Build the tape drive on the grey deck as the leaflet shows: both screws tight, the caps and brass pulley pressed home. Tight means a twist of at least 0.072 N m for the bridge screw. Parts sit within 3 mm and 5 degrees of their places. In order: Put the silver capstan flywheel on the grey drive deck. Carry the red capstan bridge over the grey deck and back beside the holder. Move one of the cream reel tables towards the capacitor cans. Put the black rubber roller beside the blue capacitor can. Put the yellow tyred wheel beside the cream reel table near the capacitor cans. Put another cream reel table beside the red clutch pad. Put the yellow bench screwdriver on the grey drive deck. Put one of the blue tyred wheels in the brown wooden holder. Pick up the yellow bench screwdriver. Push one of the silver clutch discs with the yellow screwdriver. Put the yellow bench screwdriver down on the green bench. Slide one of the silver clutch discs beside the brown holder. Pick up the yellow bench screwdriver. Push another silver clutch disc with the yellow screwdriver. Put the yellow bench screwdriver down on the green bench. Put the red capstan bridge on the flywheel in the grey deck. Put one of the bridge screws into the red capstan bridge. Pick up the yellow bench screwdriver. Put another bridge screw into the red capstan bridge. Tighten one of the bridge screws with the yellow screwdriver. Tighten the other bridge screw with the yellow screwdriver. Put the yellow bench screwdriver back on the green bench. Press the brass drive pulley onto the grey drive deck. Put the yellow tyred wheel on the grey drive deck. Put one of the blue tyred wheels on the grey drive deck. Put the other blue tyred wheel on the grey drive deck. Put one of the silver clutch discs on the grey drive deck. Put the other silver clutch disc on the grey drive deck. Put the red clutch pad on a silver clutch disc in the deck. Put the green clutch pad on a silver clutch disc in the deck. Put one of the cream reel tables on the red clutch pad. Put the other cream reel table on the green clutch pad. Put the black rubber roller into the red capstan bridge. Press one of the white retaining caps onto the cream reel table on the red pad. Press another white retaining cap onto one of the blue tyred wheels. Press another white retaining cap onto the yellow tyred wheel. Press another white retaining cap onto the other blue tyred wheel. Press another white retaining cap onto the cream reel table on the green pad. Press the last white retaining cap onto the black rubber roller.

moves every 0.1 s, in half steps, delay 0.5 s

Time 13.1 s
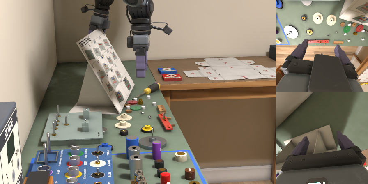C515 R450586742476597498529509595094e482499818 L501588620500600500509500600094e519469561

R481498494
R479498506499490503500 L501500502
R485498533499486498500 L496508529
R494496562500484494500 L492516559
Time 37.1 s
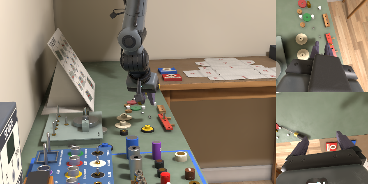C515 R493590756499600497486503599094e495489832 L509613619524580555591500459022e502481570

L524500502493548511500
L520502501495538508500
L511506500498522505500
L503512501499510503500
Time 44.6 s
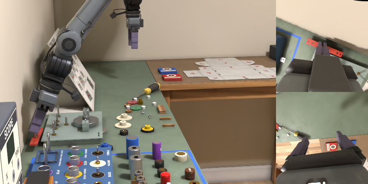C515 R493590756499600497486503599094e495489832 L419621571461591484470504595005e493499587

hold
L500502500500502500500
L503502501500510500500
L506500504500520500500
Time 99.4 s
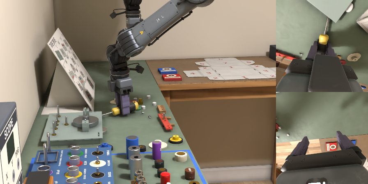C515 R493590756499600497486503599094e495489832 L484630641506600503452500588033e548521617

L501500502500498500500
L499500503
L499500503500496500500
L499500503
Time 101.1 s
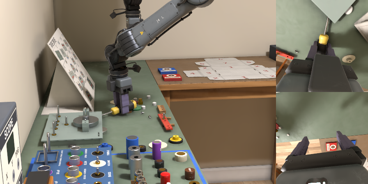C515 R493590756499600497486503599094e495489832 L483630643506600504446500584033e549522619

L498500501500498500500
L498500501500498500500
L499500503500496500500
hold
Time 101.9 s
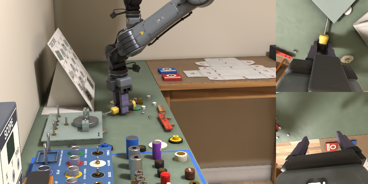C515 R493590756499600497486503599094e495489832 L483629644505600504443500582033e549522620

L500500500499496498500
L498500501499494498500
L499500503
hold
L497500503498492501500
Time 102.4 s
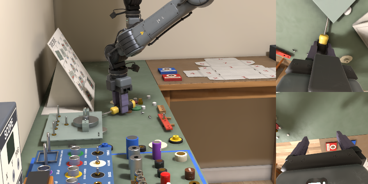C515 R493590756499600497486503599094e495489832 L483629645504600504442499581033e549522621

hold
L497500503501490502500
L496500506
hold
L496500506498492501500
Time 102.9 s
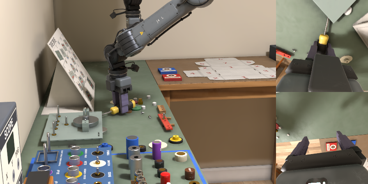C515 R493590756499600497486503599094e495489832 L483629645505600504442500581033e548522621

L495500508498490501500
L495500508501490502500
R499500503
L493500511
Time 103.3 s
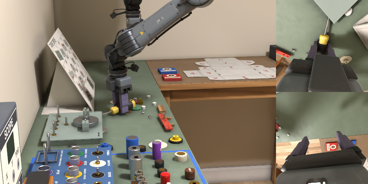C515 R493590756499600497486503599094e495489832 L483629645505600504440500580033e549522622

L493500511501490502500
hold
L492500512501490502500
hold
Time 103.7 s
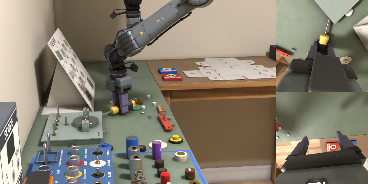C515 R493590756499600497486503599094e495489832 L482629645506600503439501579033e549522622

L492500514501490502500
hold
L490500514501490504500
hold
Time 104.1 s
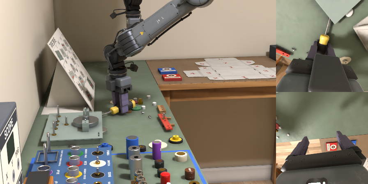C515 R493590756499600497486503599094e495489832 L482629645506600503438501578033e549522622

L491500516
L489500517501490504500
hold
hold
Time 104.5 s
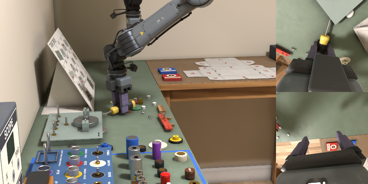C515 R493590756499600497486503599094e495489832 L482629645506600503436501577033e549523623

L488500519501490504500
hold
hold
L486500520503492503500
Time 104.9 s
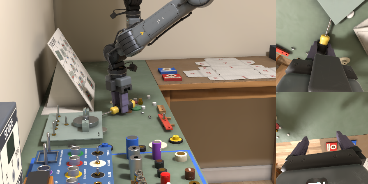C515 R493590756499600497486503599094e495489832 L482629644506600503435501576033e549523623

hold
hold
L487500522
hold
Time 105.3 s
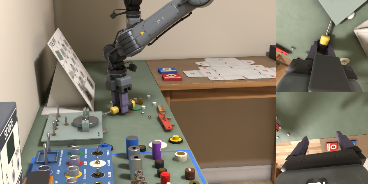C515 R493590756499600497486503599094e495489832 L482629644506600503433502575032e549523624

L485500523
L486500525
L484500525
hold
L482500526
L483500528
L481500529504494505500
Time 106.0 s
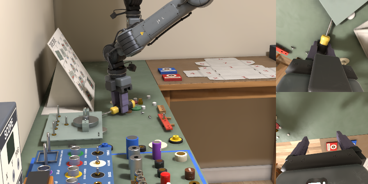C515 R493590756499600497486503599094e495489832 L482629644507600503433502574032e549523624

hold
L482500530
L480500531
hold
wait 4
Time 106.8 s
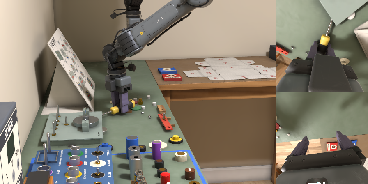C515 R493590755499600497486503599094e495489832 L482629644507600502433503574032e548523624

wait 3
L480500531505494507500
L479500534
hold
L477500534505492507500
hold
L475500537
hold
hold
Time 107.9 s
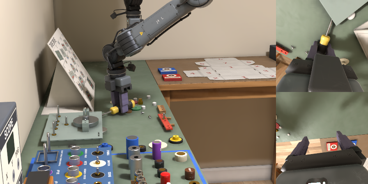C515 R493590755499600497486503599094e495489832 L482629645507600502432504573032e548523624

L475500537507492508500
hold
hold
hold
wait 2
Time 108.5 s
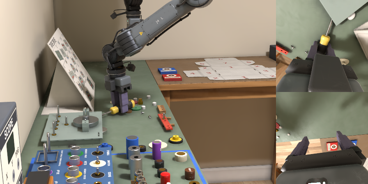C515 R494591755499600497486503599094e495489832 L482629645508600501432504573032e548523625

hold
hold
hold
hold
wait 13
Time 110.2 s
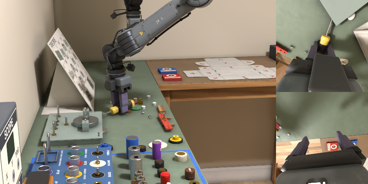C515 R493591755499600497486503599094e495489832 L482629645507600502431504572032e548523625

hold
L475500537505494507500
hold
hold
L475500537507494508500
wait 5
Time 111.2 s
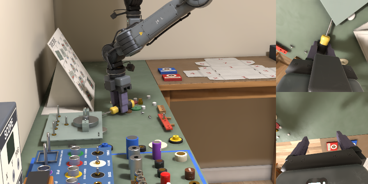C515 R494591755499600497486503599094e495489832 L482629645508600501430504572032e548523625

hold
hold
L475500537
L475500537507494508500
hold
hold
hold
L475500537505494507500
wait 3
L475500537507494508500
hold
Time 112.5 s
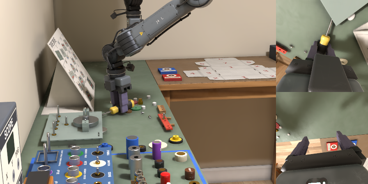C515 R494591755499600497486503599094e495489832 L482629645507600502430504571032e548523625

hold
L474500538
hold
hold
L475500537507494508500
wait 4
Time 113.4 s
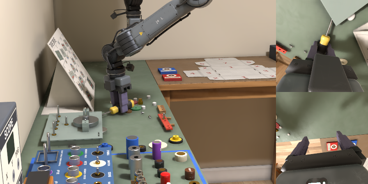C515 R494591755499600497486503599094e495489832 L482629645507600502429504570032e548523626

hold
L475500537
hold
hold
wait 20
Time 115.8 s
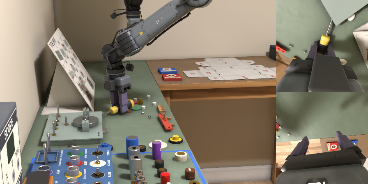C515 R494591755499600497486503599094e495489832 L481630646507600502428504569032e548523626

hold
hold
hold
hold
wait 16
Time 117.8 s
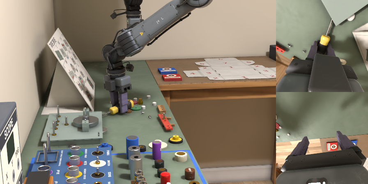C515 R493590755499600497486503599094e495489832 L481630646506600502427503568032e548523626

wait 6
L479496534
L479496534506500504500
L477496534
hold
L477496534507498506500
L475496535
hold
hold
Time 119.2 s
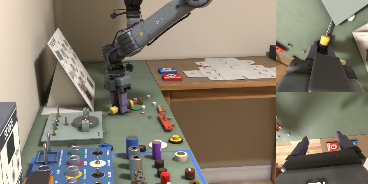C515 R493590755499600497486503599094e495489832 L481630646507600501427504568032e548523626

L475496535508496505500
L473496536
L473496536507496506500
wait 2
L471496537507494508500
hold
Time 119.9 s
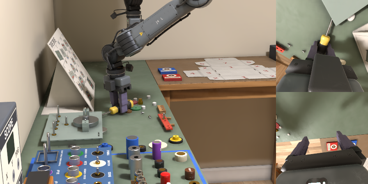C515 R494591755499600497486503599094e495489832 L481630646507600501427504568032e547524626

hold
L471496537507494506500
L469496537
L469496537507492506500
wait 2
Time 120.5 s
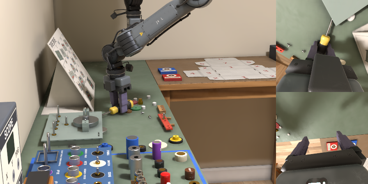C515 R494591755499600497486503599094e495489832 L481630646507600502426504567032e547524626

hold
L469494537
hold
hold
L473494531507496508500
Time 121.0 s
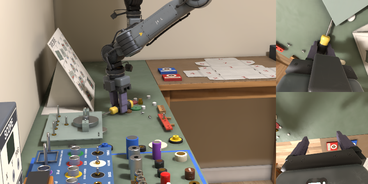C515 R494591755499600497486503599094e495489832 L481630646508600501426505567032e547524627

L479494525507498508500
L486494518e504498494
L490494512505502507500e505496492
L496494506504504505500e509496495
L501496502503504503500
L503498501
L500498500
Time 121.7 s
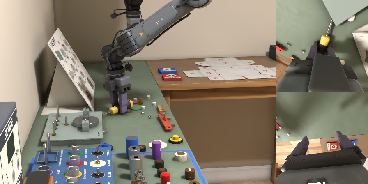C515 R493590756499600497486503599094e495489832 L481630646506600503425503566032e548523626

L497500497
L492500495
L491500493500502500500
L491498493
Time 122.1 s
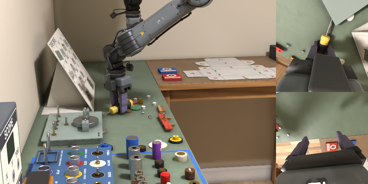C515 R493590756499600497486503599094e495489832 L481630646505600504426500567032e549523625

hold
L498500501
L498500505
L493500509500500500500
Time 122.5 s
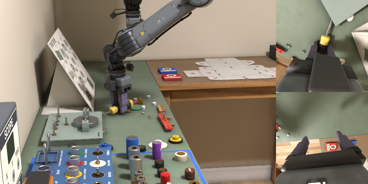C515 R493590756499600497486503599094e495489832 L481630646504600504427500568032e549523625

L490498512501498502500
L488498513
L485498516
L481498522503500501500
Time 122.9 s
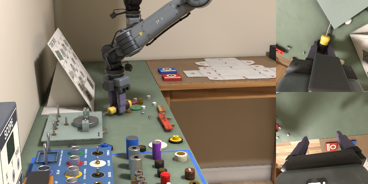C515 R493590756499600497486503599094e495489832 L480629645504600504427500568032e548523625

L478498526503498503500
L475498529
L470496533
L467496536506496504500
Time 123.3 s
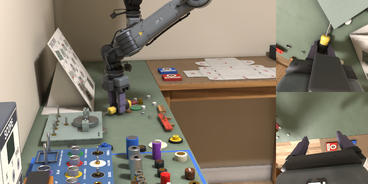C515 R493590756499600497486503599094e495489832 L479630645505600503426501567032e547523626

L467496536507496506500
hold
hold
hold
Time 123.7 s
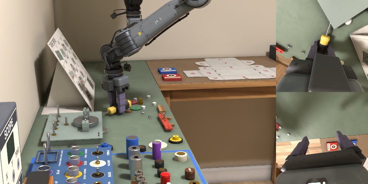C515 R494590755499600497486503599094e495489832 L479630645506600502426503567032e547524626

hold
L465496539507496508500
hold
hold
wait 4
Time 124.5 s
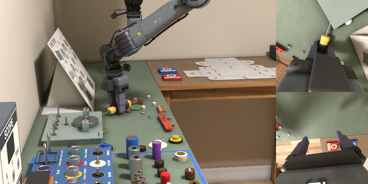C515 R494591755499600497486503599094e495489832 L479630645507600501425505566032e546524626

hold
L465496539507496508500
hold
hold
hold
L465494539509496507500
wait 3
L465494539507496508500
hold
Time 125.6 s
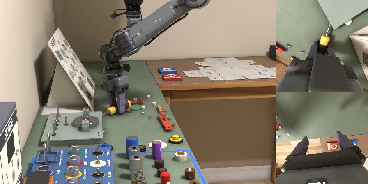C515 R494591755499600497486503599094e495489832 L479630645507600501425505566032e546524626

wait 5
L465494539
hold
hold
L464494539509496507500
hold
L464494539508496510500
hold
hold
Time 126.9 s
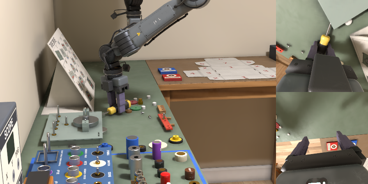C515 R494591755499600497486503599094e495489832 L479630645507600501425505565032e545524627

L464494539507496508500
hold
hold
L465494537
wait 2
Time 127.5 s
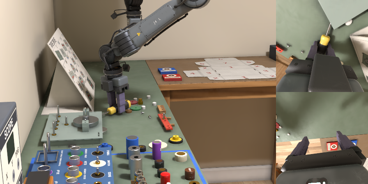C515 R494591755499600497486503599094e495489832 L479630645508600501424505565032e545524627

hold
hold
L465494537507496508500
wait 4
L465492537508496510500
hold
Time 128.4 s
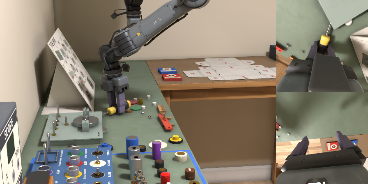C515 R494591755499600497486503599094e495489832 L479630645508600501424505565032e545524627

hold
L465492537507496508500
hold
hold
hold
hold
hold
L465492537507494508500
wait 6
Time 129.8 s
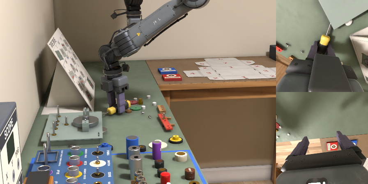C515 R494591755499600497486503599094e495489832 L479630645508600501423505564032e545524627

L465492537
hold
hold
hold
hold
L465492537508494510500
hold
hold
L465492537
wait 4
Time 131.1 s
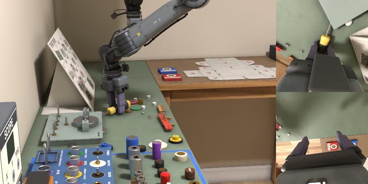C515 R494591755499600497486503599094e495489832 L479630646507600501423505563032e545524628

L465492537
hold
L465492537507494508500
hold
L463492538
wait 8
L463492538508494510500
hold
hold
hold
hold
hold
hold
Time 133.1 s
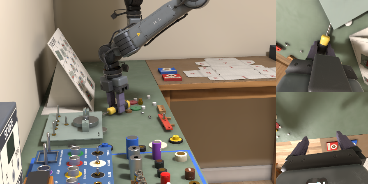C515 R494591755499600497486503599094e495489832 L479630646507600502422505562032e545524628

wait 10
L463492538
hold
hold
hold
hold
hold
hold
hold
hold
L463492538507496508500
hold
hold
hold
hold
hold
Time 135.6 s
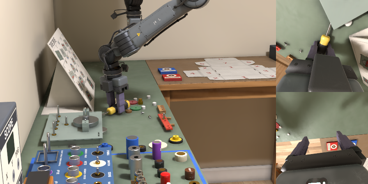C515 R494591755499600497486503599094e495489832 L479630646508600501421505561032e545524628

hold
hold
hold
L463490538
hold
L463492538508496510500
hold
hold
hold
L463490538
hold
hold
hold
hold
L461490538
hold
L461490538508496510500
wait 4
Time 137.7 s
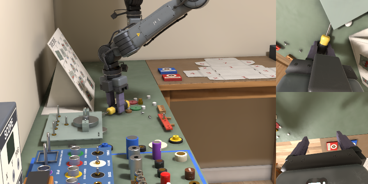C515 R494591755499600497486503599094e495489832 L478630646507600502420505560032e545525629

hold
hold
hold
hold
L461490538507496508500
hold
L461492538508496510500
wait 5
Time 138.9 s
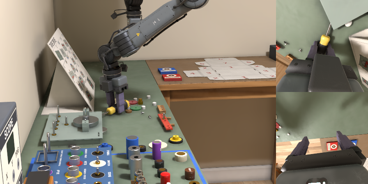C515 R494591755499600497486503599094e495489832 L478630646508600501420505560032e545525629

hold
L461490538
L461490538508496510500
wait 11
L461490538
hold
hold
hold
L461490538508496510500
hold
hold
hold
hold
hold
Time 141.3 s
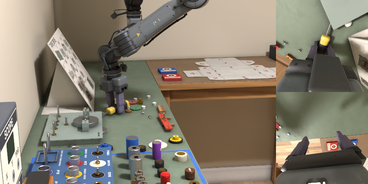C515 R494591755499600497486503599094e495489832 L478630646507600502419505559032e545525629

hold
L461490538
hold
hold
hold
hold
hold
L461490538507496508500
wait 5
L459492539508496510500
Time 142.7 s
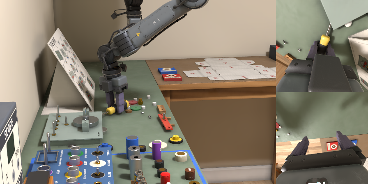C515 R494591755499600497486503599094e495489832 L478630646508600502419506558032e545525629

hold
hold
hold
hold
hold
hold
hold
L459490539508496510500
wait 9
L459490539508496510500
hold
hold
hold
hold
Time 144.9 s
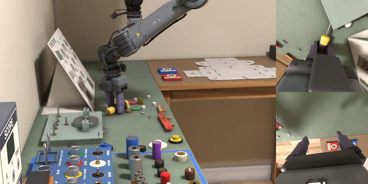C515 R494591755499600497486503599094e495489832 L478630647508600502418505557032e545525630

hold
hold
L459490539506496511500
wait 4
L458490537508496510500
hold
L460490536
hold
hold
hold
